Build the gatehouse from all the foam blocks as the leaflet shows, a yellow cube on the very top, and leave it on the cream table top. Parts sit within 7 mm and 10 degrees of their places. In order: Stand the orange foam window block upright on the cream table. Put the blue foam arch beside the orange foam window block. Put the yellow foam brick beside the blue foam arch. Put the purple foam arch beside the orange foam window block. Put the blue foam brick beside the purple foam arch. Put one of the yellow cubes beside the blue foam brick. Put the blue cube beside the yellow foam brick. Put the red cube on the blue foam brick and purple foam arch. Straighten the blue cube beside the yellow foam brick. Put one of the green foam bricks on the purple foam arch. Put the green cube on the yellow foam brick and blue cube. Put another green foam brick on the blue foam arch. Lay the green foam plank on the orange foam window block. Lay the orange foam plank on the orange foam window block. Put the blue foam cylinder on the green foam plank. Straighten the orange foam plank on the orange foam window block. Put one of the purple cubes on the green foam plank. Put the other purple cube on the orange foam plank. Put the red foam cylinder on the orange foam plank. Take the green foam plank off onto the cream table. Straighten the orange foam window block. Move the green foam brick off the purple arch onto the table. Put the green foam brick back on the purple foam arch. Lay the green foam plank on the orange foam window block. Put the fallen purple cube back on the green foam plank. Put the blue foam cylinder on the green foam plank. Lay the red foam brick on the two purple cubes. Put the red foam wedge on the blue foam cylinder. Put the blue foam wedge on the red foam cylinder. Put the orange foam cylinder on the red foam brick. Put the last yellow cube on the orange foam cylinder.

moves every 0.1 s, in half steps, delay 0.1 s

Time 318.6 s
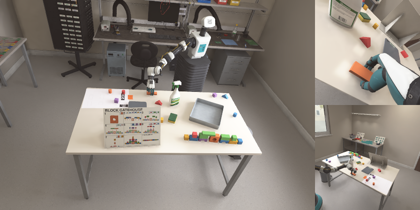C539 R516810675499600499507499400039t514515624i524570626m506567625r490541566l478539559e552761770

Ri500493500m500495500
Ri500493499m500495500
R503506508i500492499m500495500
Ri499492499m500499500
Ri500497500
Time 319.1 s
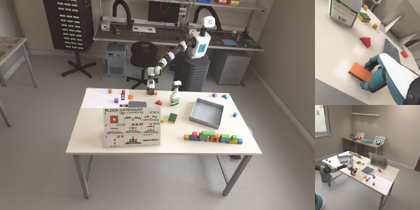C539 R516810675499600499507499400033t514515624i524562626m506562626r490541566l478539559e552761770

Rt501507500i499499500m500498499
Rt501512499i499498499m500495498r500500497l501500498
Rt501515498i499496498m500494497
Ri499495498m500494498r500500497l501500497
R503498503t501514498i499493498m500493498r500500497
R503482503l500500498
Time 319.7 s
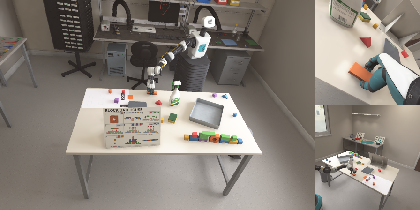C539 R516810675499600500507500400031t515517624i524563625m506562625r490540562l479539556e552761769

R503462503500504500500r500500497l500500498
R500436504500510500500
R496418505500520500500r500500497l500501498
R489406504498530499500
R484402502498538499500r500501497l500501498
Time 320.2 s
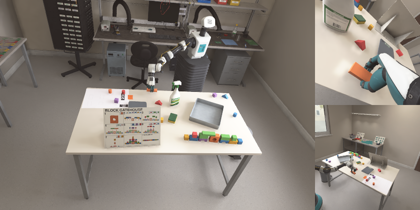C539 R514797675500600500495500400031t515517624i524562625m507562626r490540559l479540553e548757772

R480402500500542500500
R478404499501544498500
R480404500501544498500i499494499r499501499l500501499
R478404499500542500500
R478404499500542500500
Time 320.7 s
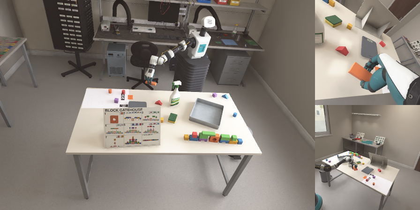C539 R508772674501600500458500409031t515517624i524562626m507562626r490542556l478542551e552752765

R478404499502542501500
R479408502502540501500
R484412502502538501500
R486422502501534503500
R490436502501528503500
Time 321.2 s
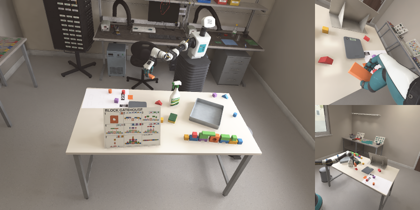C539 R503753673501600500431501427031t515517624i524562626m507562626r490542556l478542551e565735750

R497462503
hold
R502496505
R502498505
hold
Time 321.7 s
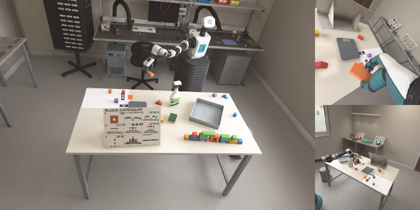C539 R502750673501600500428501430031t515517624i524562626m507562626r490542556l478542551e568726748

hold
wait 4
R506498507 B501499501
B504496507
R504498506 B510489517
B517481529
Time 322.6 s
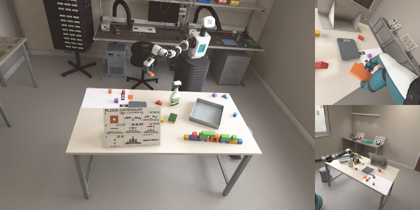C539 R506749668500600500430500429031t515517624i524562626m507562626r490542556l478542551e569727744

B525474540
B531468551
B537462560
B542457568
B546454573
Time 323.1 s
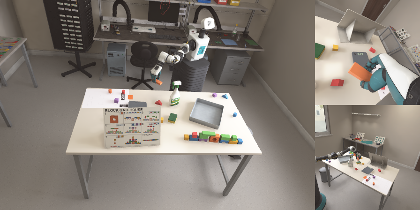C539 R532750621501600500445501417031t515517624i524562626m507562626r490542556l478542551e580727709

B549452578
B551450581
B551451580
B550451580
B548453576
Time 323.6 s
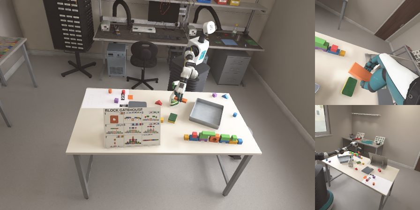C539 R588750563500600501471501404031t515517624i524562626m507562626r490542556l478542551e609727661

B544456571
B540460564
B535465556
Rt500514498i500494498r500501499 B528471546
B522477536
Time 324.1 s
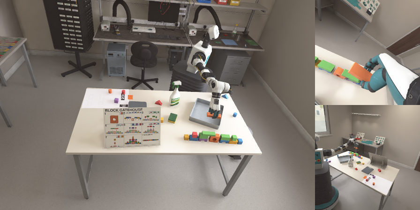C539 R638750532500600501491501400031t515517624i524562626m507562626r490542556l478542551e640728630

R495496513 B514485524
B507493512
hold
R493496516
hold
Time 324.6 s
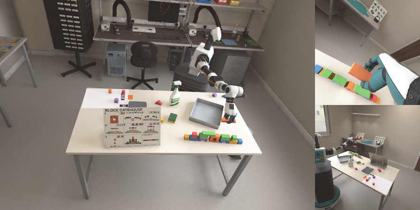C539 R653749526500600500497500400030t514517624i525562626m507562626r490543556l478542551e647728625

hold
hold
R502496504
hold
R499494507
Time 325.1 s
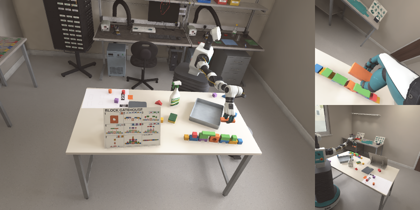C539 R653750526500600501497501400030t514517624i525562626m507562626r490543556l478542551e647727625

hold
hold
R500522511
R503550514
R505578517t502514498i499495498m499492497
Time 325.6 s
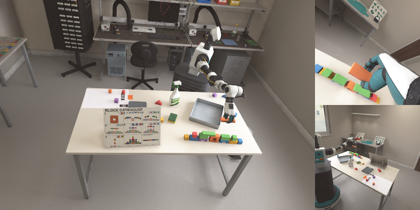C539 R653752526500600501497501400030t514517624i525562626m507562626r490543556l478542551e646734625

R507590517
R508594519
R508594519
R507578517
R505562513
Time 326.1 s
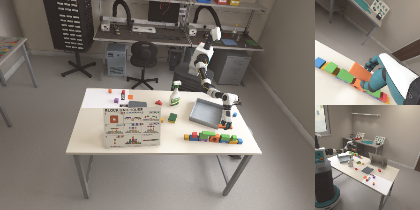C539 R656776529500600501497501400031t515517624i524562625m506562626r490543556l478542551e634754627

R501534508
hold
R498500505
hold
hold
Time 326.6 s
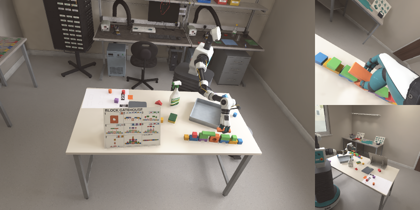C539 R656781530500600501497501400031t515517624i524562625m506562626r490543556l478542551e631757628

hold
R498494505498500501500
R500496504
R499500503498502505500
R503506503501504513500
R507512501499506520500
R510516503501506523500
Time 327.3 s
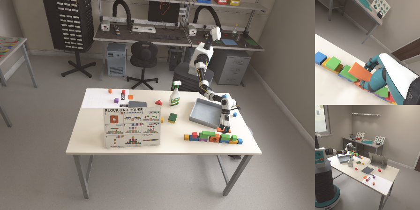C539 R656782529495600500495500400031t515517624i524562625m506562626r490543556l478542551e637757628

R507518501500504522500
R503516503500504517500
R499518503498502512500
R495520504
R495518504
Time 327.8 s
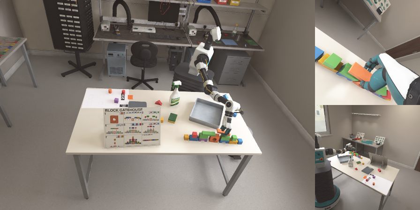C539 R657788529481598501492499400031t515517624i524562625m506562626r490543556l478542551e645756629

R498514505
hold
hold
R498496505
hold
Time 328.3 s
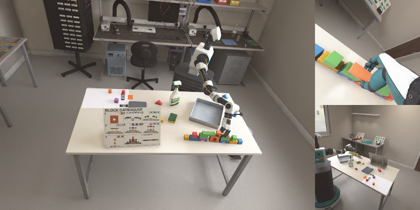C539 R657791529481598501492499400031t515517624i524562625m506562626r490543556l478542551e645758630

hold
R498494505
Rt500512498i499496499m500494497
Rt500505500i500498500m500497499
Rt500499500i500501500m500501500
Rt500497500i500503500m500503500
Rt500496500i500505500m500505500
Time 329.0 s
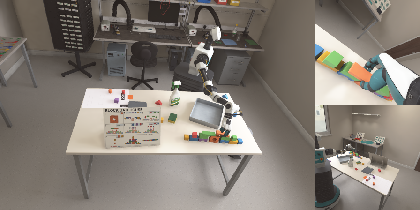C539 R657791529481598501492499400035t515514624i524565625m506564626r490543556l478542551e645758629

Rt500490500i500516500m500518500r500500503l501498502
Rt500494500m500516500r500499504l501498503
Rt500501500i499510500r500498507l501498506
Rt500506500m500503499
R498482505r500500504l500499503
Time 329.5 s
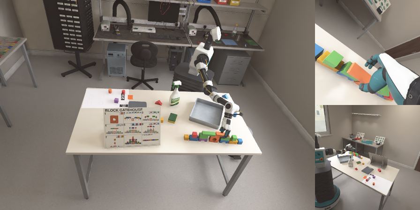C539 R657791529481598501492499400053t515512625i524579626m506580625r490541563l479539557e645758629

R498466505r500500502l500500502
R504448509498496501500r500500502l500500502
R512440514498488501500
R531446522495476504500r500500502
R548458532493466505500
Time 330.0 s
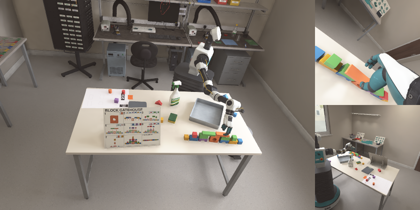C539 R660780531479598496502497400052t515513625i524580626m506580625r490541566l478539559e643757629

R560474541491460506500
R563482543493460505500
R566486545493460505500
R568488546493460505500
R565490547491458506500
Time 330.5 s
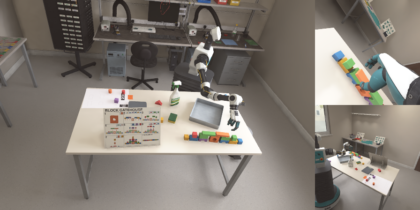C539 R676776540478596483535491407052t515513625i524580626m506580625r490541566l478539559e639765632

R562494551491458506500
R555498555492458507500
R553500561494460507500
R547504563493460505500
R544508566493460505500
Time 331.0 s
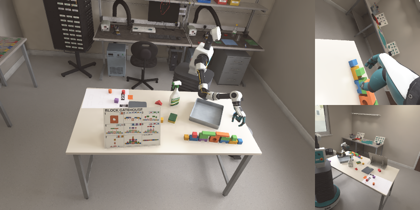C539 R690777553481593469565489425052t515513625i524580626m506580625r490541566l478539559e633771634

R537510569493458505500
R533512571493458505500
R529516572495458504500
R528518573495458504500
R524520575498458505500
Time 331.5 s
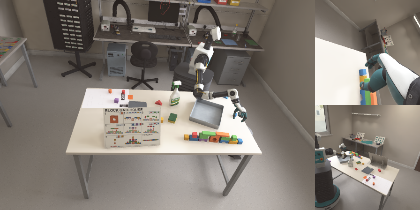C539 R698781569489591459587489452052t515513625i524580626m506580625r490541566l478539559e621774636

R523520573496458506500
R522520571495458504500
R522520571495458504500
R520520572498460505500
R523520573498460505500
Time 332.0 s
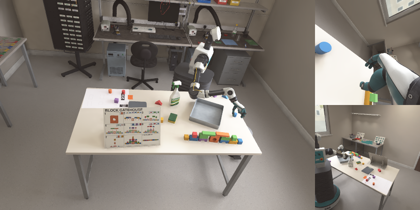C539 R704787585499589454598492484052t515513625i524580626m506580625r490541566l478539559e610771637

R523518573497458503500
R524520575495458504500
R523520573496458506500
R523520573496458506500
R523518568495460504500
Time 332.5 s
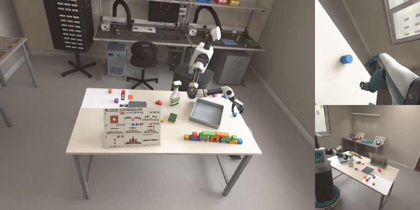C539 R710792602512587452598497519052t515513625i524580626m506580625r490541566l478539559e608774639

R522518564497462503500
R517514553497468503500
R514510544497474503500
R507504527499486503500
R503500514
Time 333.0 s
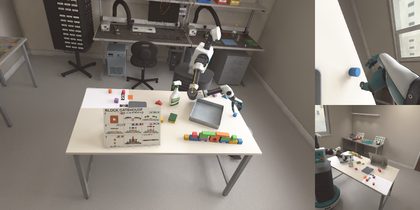C539 R713796612520586454592500539052t515513625i524580626m506580625r490541566l478539559e611780643

hold
hold
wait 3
R502496499
R501496497
R501496497
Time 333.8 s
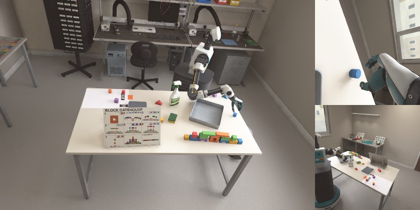C539 R714796612520587454592500539052t515513625i524580626m506580625r490541566l478539559e611781643

hold
hold
hold
R504520498500498500500t500501500m500499500
R507542495
R504556494
